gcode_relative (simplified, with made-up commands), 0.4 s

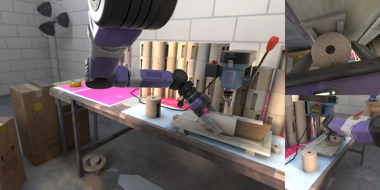R 770 175 36, 45 -62 -64, 81 59 0, 110. Camera 199 -305 370, 39 87 -30, 92 -40 2

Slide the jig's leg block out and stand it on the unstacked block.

G91 G1 X-0.2 Y-0.8 Z0.2 A0.0 B0.0 C0.0 S70.0
